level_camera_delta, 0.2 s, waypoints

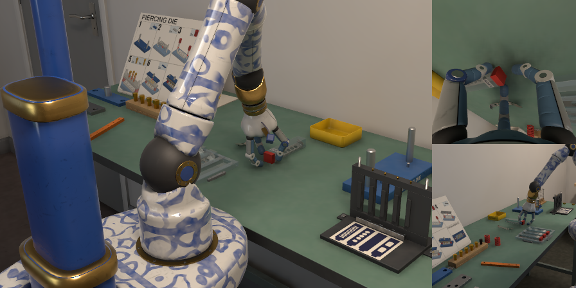R 102 642 1395, 18 96 22, -95 11 28, 43, tips 0 -32 147, 21 12 147, -28 16 147. Base. Camera 663, -2 40 92, 100 4 0

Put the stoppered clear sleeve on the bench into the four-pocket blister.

R507496507495501503501t500500500i501500500m499500500 B500500500
